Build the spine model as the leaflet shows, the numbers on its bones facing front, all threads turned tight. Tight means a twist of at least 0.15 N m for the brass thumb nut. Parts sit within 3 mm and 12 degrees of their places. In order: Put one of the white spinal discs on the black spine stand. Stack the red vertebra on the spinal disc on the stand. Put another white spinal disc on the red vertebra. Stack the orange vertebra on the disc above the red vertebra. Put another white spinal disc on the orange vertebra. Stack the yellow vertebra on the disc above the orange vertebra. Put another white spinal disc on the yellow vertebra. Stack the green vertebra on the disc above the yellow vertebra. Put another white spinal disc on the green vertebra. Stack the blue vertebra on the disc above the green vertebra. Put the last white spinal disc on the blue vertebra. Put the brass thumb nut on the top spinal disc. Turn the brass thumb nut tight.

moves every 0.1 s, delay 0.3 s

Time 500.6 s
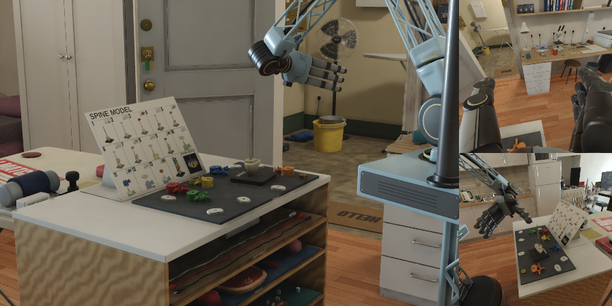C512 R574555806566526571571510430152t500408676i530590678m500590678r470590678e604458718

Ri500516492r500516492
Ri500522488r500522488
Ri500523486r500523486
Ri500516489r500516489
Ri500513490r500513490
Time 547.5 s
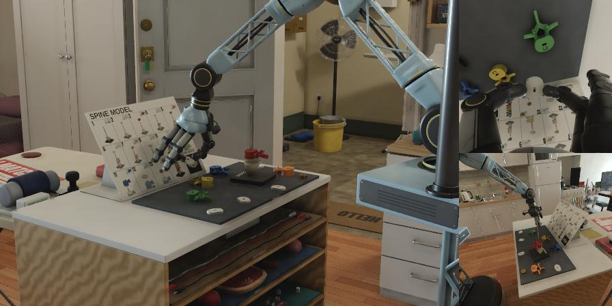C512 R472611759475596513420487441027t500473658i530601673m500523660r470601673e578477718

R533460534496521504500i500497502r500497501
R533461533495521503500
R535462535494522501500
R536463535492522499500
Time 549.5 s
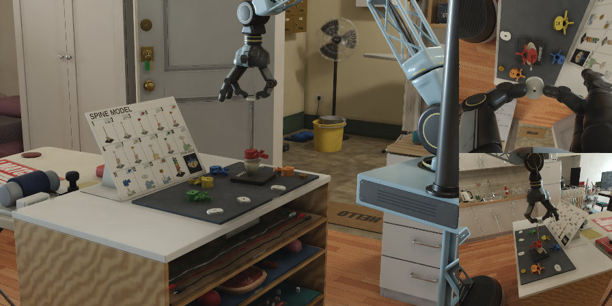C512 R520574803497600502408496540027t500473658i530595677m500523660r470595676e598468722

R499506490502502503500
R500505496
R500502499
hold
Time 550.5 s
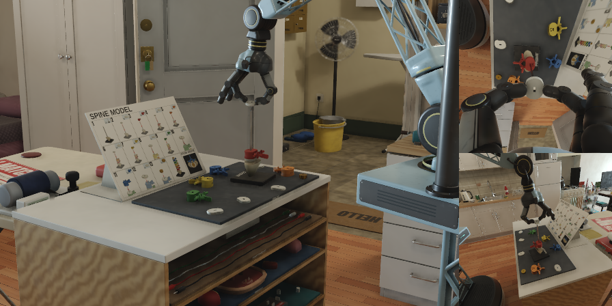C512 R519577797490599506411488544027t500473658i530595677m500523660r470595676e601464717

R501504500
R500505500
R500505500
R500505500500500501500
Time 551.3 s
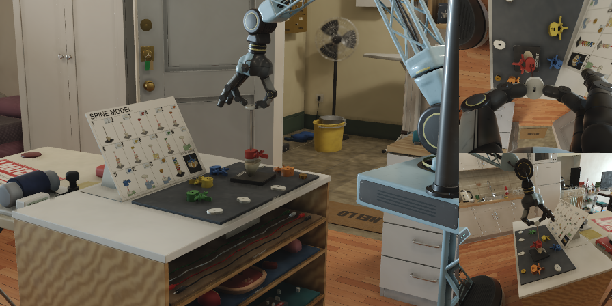C512 R519581797489599506411488544027t500473658i530595677m500523660r470595676e601464718

R499505500498500496500
R500504501499500497500
R500503501499500498500
hold
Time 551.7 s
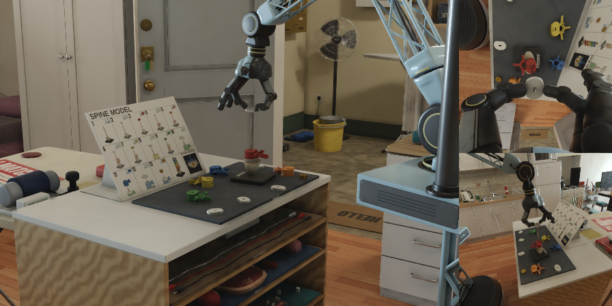C512 R519583796493600503411493545027t500473658i530595677m500523661r470595676e598466719

hold
hold
R500503500502500498500
R500508500503500496500t500506498m500491496
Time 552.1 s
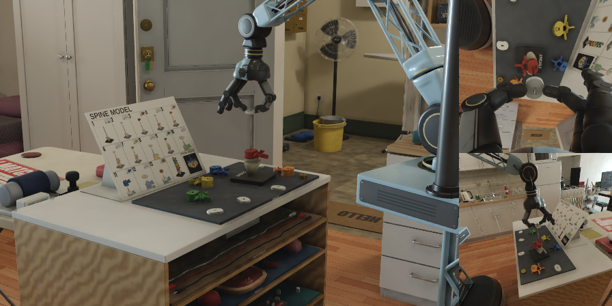C512 R519584796495600502411495545027t500473658i530595677m500523661r470595676e597467720

R499515499507500494500t500505498
R498520499512500491500m500492497
R498522498516500490500t500504498m500493497
R498524498518500490500
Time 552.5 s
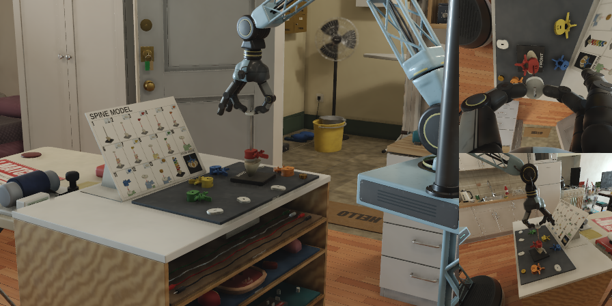C512 R519588797501600508411497545027t500473658i530595677m500523661r470595676e594468719

R499524498519500491500i500500499
R498524498518500491500i500501499m500494497r500501500
R498523498515499493500i500502499r500502499
R499523498511499495500i500503499r500502499
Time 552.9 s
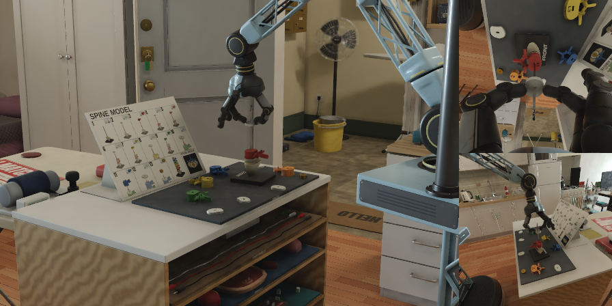C512 R519597797513595528411499545027t500473658i530595677m500523660r470595676e582471710

R500524499506500497500m500495498r500502499
R499525499i500502499r500502499
R500522499r500502499
R500517499
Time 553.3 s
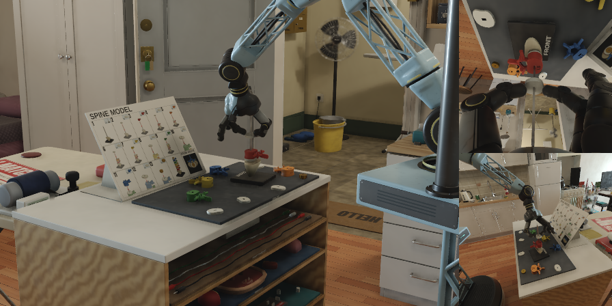C512 R519606796521586546410499544027t500472658i530597675m500522660r470597675e571476704

R500512499
R499508499
R499504499
hold
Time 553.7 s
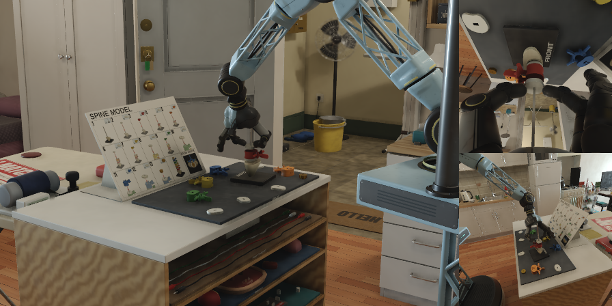C512 R519615796522586546410499544027t500472658i530599675m500523660r470598674e567480705

hold
hold
R500500500
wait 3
R500500500
hold
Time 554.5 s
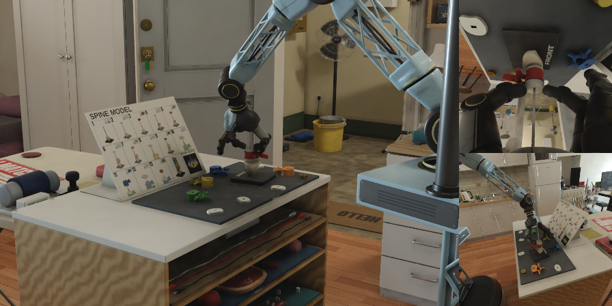C512 R518616796522586546410499544028t500472658i530599674m500523660r470598674e567480705

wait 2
Rt500503499m500496499r500501500
Rt500501500m500499500
Rt500499500m500501500r500499500
Rr500499500
Rt500498500m500502500
Rt500498500m500502500
Rt500496500m500503500
Rt500497500i500505498m500504500r500505498
Rt500499500i500515491m500503500r500515491
Rt500501500i500516490r500520488
Rt500501500i500515490r500518488
R500499500t500497500i500513490m500504500r500512491
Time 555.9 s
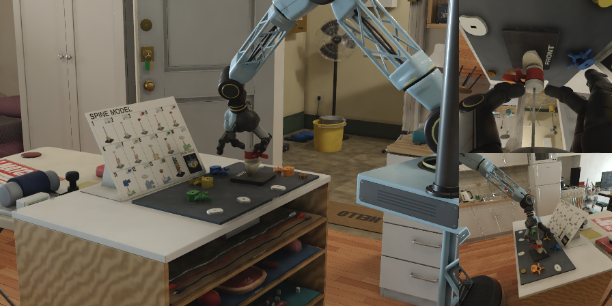C512 R518616796522586546410499544035t500469658i530604672m500527661r470603672e567480705

R499498499r500507494
R499494498i500505495
R499490497i500505496
R499488497
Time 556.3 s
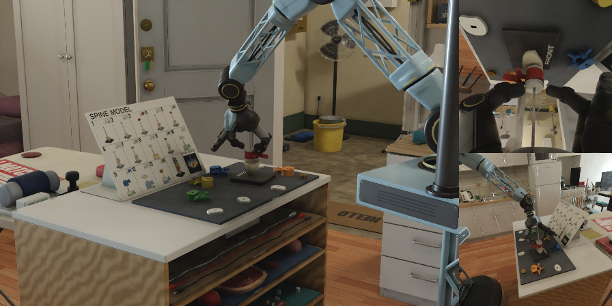C512 R518616796522586546410499544039t500468658i530620661m500530661r470622659e567480704

R499488497r500501499
R499493498
hold
hold
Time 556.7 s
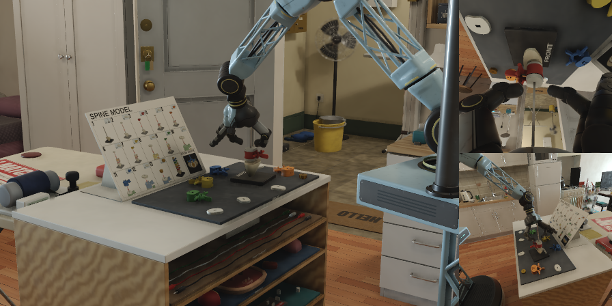C512 R518611795522586546410499544042t500467658i530623659m500532661r470624658e569477703

Rt500499501
Rt500492508m500508507
Rt500476518m500527517
Rt500456519m500541518
Rt500450511m500545511
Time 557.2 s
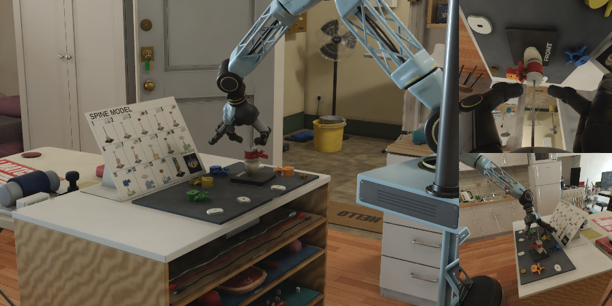C512 R518610795522586546410499544043t500466658i530623659m500532661r470625657e569477703

hold
Rm500519498
Rt500493498
hold
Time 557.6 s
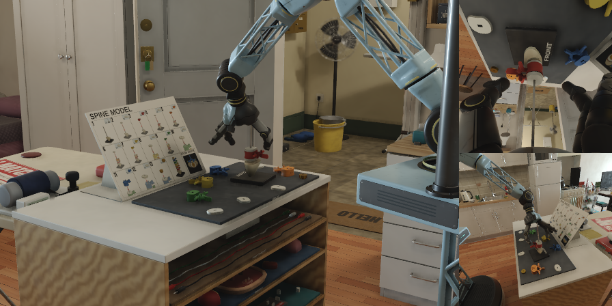C512 R518611795522586546410499544135t500420679i530623659m500578680r470625657e569477703

R500498500500500501500
R500493501500503505500
R500486502499507511500
R502477504496512518500
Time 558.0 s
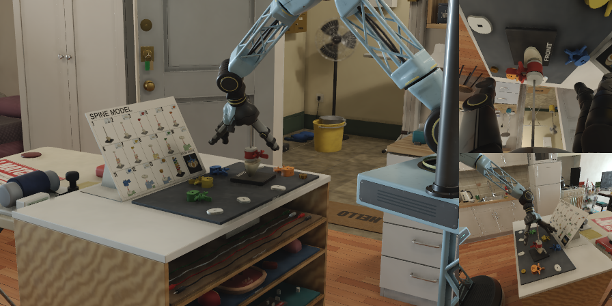C512 R518610795522586546410499544152t500408676i530623659m500590678r470625657e570477703

R504472506494517524500t500502500i500502498m500498500
R508473510492521526500t500506500m500494500
R511478512491523526500t500508500m500491500
R517486513490525524500t500510500m500490500
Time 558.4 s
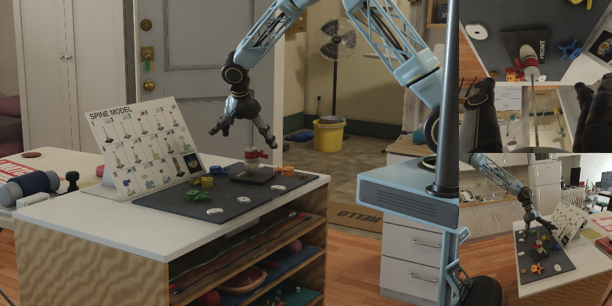C512 R517603796510590541419483556152t500407676i530623659m500590678r470625657e581469704

R523494513490527522500t500510499m500490499
R528505514490528519500t500509499m500490499
R531515514490529516500t500507499m500489500
R534523513490529512500t500506499m500489500
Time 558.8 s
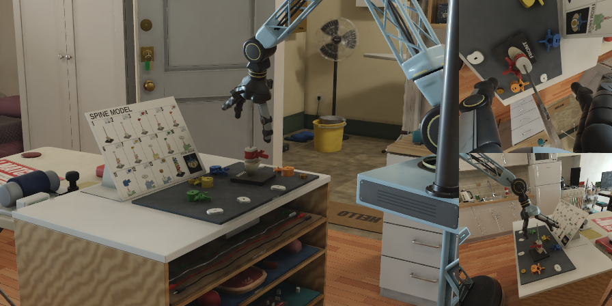C512 R524595801487595529461468586136t500419677i530622659m500578678r470625657e596463709

R535527512490529508500t500506500m500489501
R534530512489529505500t500507500m500489500
R533531513489529503500t500508500m500489500
R530533511489527501500t500509500m500489500
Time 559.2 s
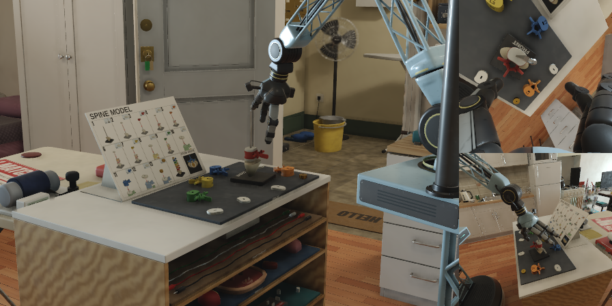C512 R538604806481595523508478597114t500427676i530622659m500565678r470625657e600464716

R525531510490523500500t500509500m500488500
R514526507493514500500t500509500m500488500
R506519504496507500500t500509500m500488500
R502510502t500509500m500495500
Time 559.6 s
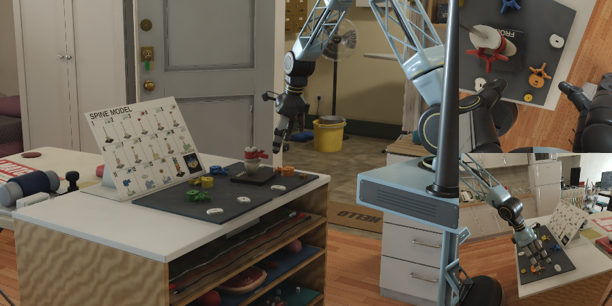C512 R550616811485598515544493590096t500434676i530622659m500553678r470625657e597470725

Rt500509500m500496500
Rt500509500m500498500
Rt500510500
Rt500506500
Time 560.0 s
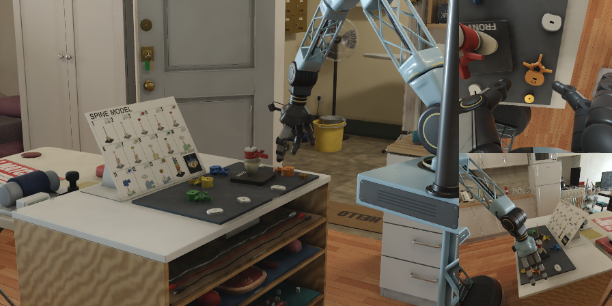C512 R553623813486598511553498585075t500444676i530622659m500542678r470625657e595473729

Rt500506499i500501499m500489498r500497502
Rt500501500i500502498m500499500r500501500
R500501499t500504500m500501500
R500505499502501503500i500504496r500502499
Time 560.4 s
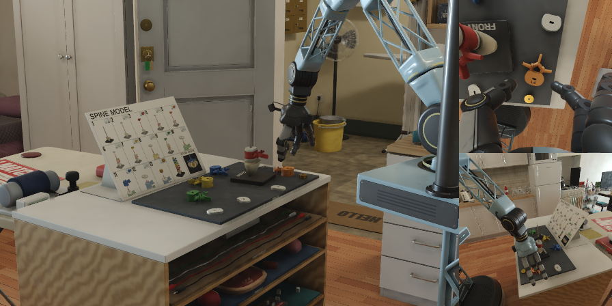C512 R553623813486598511552498585064t500453676i530622659m500540678r470625657e595473729

R500511500504502506500
R501518500506502509500t500502500
R502523499506502510500
R502522499504502507500i500503497
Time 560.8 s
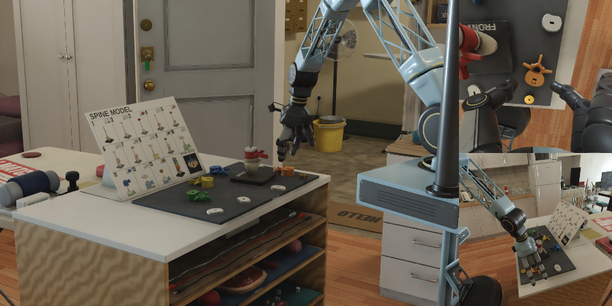C512 R552625812484598513553497584060t500456676i530622660m500539678r470626656e597473731

R501518500502501503500
R499513499
R500508500501500501500
Ri500503497
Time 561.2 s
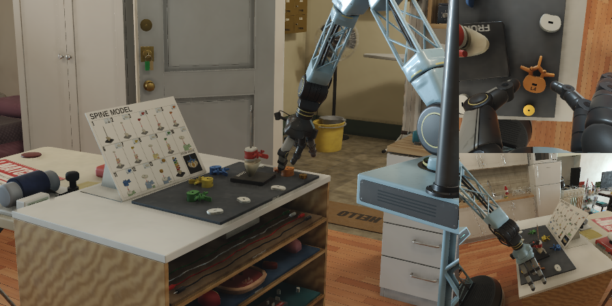C512 R553634812474594520556497583059t500457676i530621660m500539678r470625657e604475739

hold
R500500499
Rt500502500i500505496m500498500
Rt500505500m500495500
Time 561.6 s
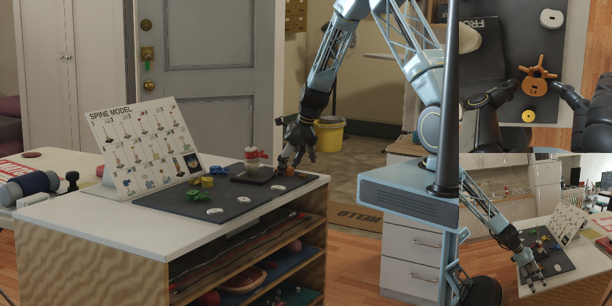C512 R553637813473594521556497583059t500457676i530620661m500539678r470625657e605476741

hold
Rt500505500m500495500
Rt500505500m500495500
Rt500505500
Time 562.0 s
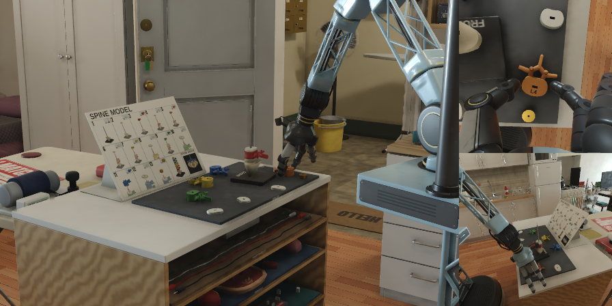C512 R553637812473594521556497583054t500459676i530623658m500537678r470625657e605476741

Rt500503499i500499501m500496499
Rt500509498i500496503m500487497r500497503
Rt500515496i500493506m500477493r500493506
Rt500515496i500493506m500477493r500491508
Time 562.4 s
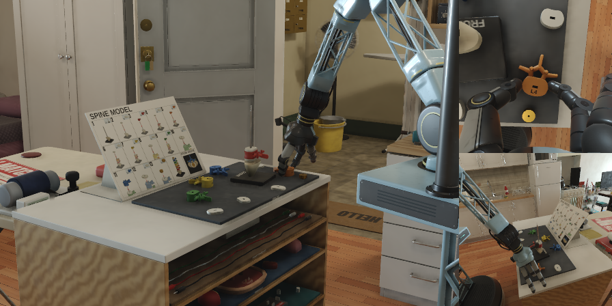C512 R553637812473594521556497583047t500463676i530625657m500533678r470625657e605476741

Rt500516496i500492506r500492506
Rt500514496i500492506m500480494r500492506
Rt500513497i500492506m500481495r500493505
R500499500t500515496i500492505m500478493r500497502
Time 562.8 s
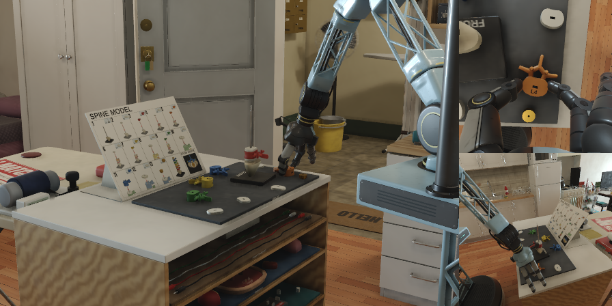C512 R553637812473594521556497583043t500465676i530618663m500531678r470618663e605476741

R500494500t500517496i500492505m500474492
R499486500501498499500t500518495m500473491
R496473500503491497500i500494504
R491463500506483495500i500494503r500502498
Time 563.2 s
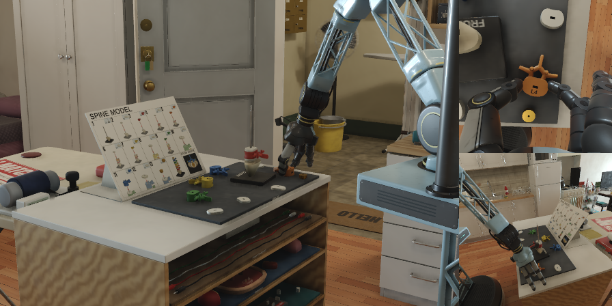C512 R553637812473594521556497583043t500465676i530608670m500531678r470606671e605476740

R488461500509475492500
R485463500511470490500i500499500
R484465501512468489500i500498501
R484466501511467489500i500497501
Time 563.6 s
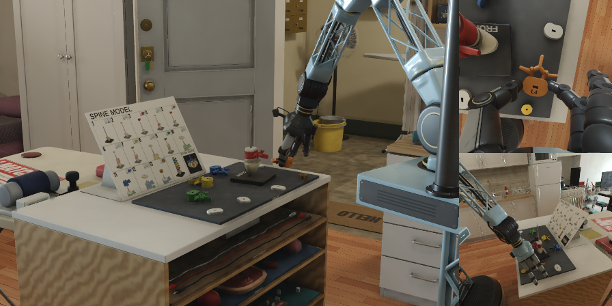C512 R550624812474594523539489591043t500465676i530601674m500531678r470604673e605469730

R484466501510466489500
R485467502509466489500
R484469501508467490500i500498501
R485470502508467489500e505495493
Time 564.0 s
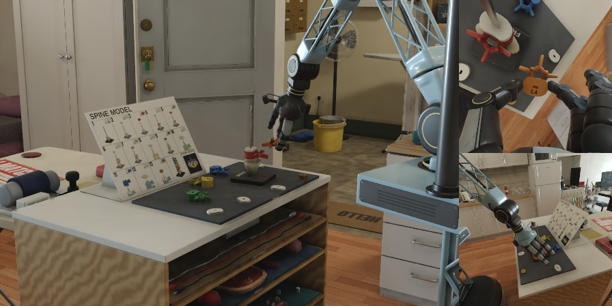C512 R543609813477593527488470595043t500465676i530597675m500531678r470602674e606465722

R485471502507466489500
R484472501506466488500
R486474502505466488500
R487476502504466487500
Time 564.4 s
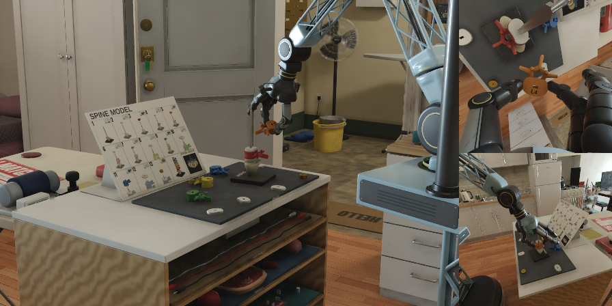C512 R537595813478594527438465570043t500465676i530595676m500531678r470602674e609462720

R488478502502466487500
R488480503501466486500
R488482503499466486500
R489484502497466485500
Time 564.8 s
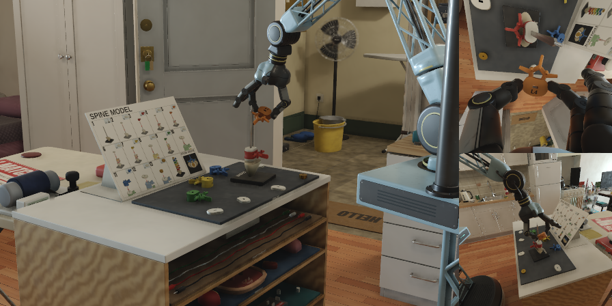C512 R530584814483596524406477526043t500465676i530595676m500531678r470602674e610463722

R491486503495467485500
R491487504494467485500
R491489504492467486500
R492491504490467486500
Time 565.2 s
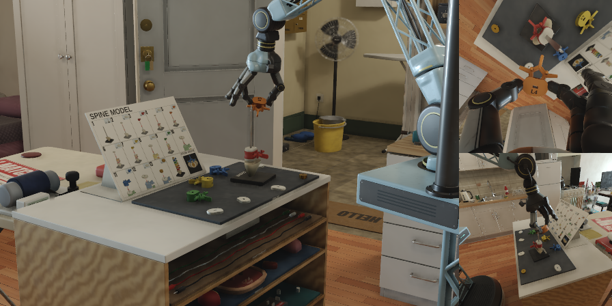C512 R526576815494599515403498474043t500465676i530595676m500531678r470602674e607468730

R494493504488468486500
R494495504487469486500
R494497504486470488500
R495499504485473489500
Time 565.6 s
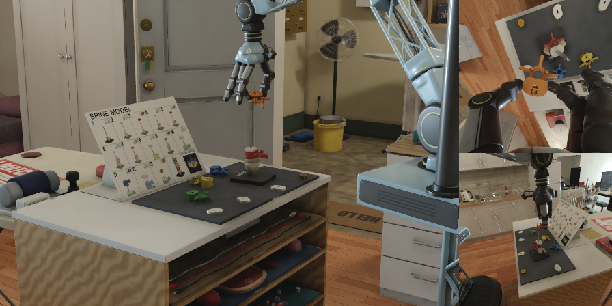C512 R523571816510599503430509429043t500465676i530595676m500531678r470602674e600479741

R496500503488481491500
R497501502493488494500
R499500500497494497500
R500500500499499499500
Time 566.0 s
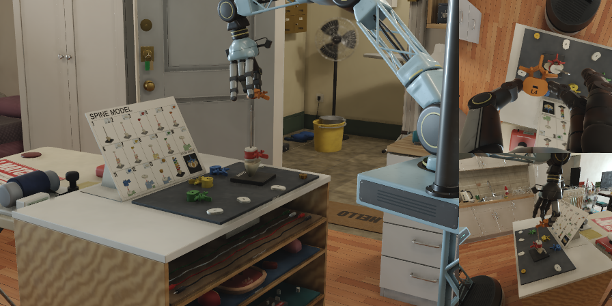C512 R521569818528595491467500405043t500465676i530595676m500531678r470602674e589493751

R500501500
hold
R500499498
R499499493
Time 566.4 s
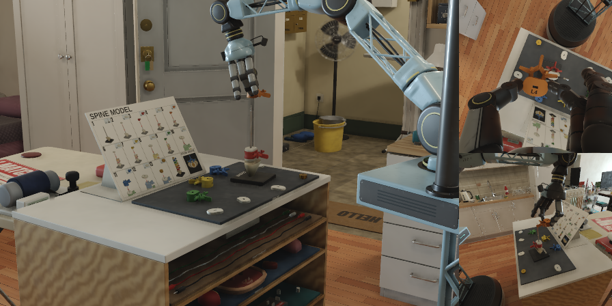C512 R521569818532594489475497403043t500465676i530595676m500531678r470602674e587496752

R499500486
R498500475500501500500
R497501467
R496502464500501500500
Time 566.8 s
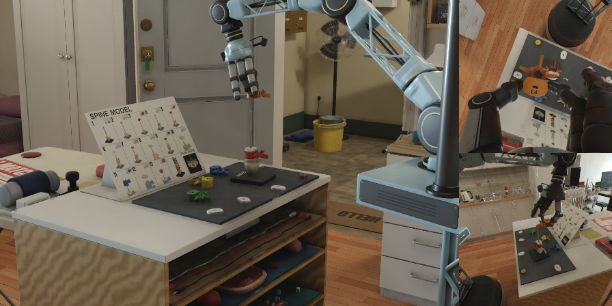C512 R521569815533594489474497403043t500465676i530595676m500531678r470602674e588494750

R497503468
R498505478499501500500
R499505486
hold
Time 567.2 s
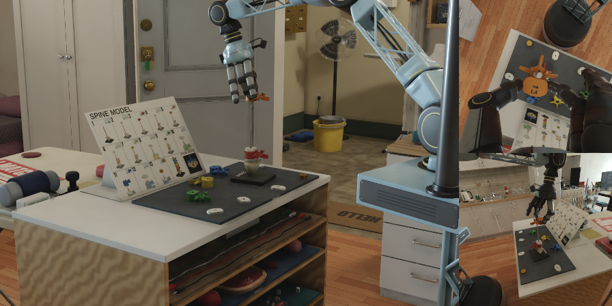C512 R519571801533594489473498404043t500465676i530595676m500531678r470602674e590486743

hold
hold
hold
R501500500
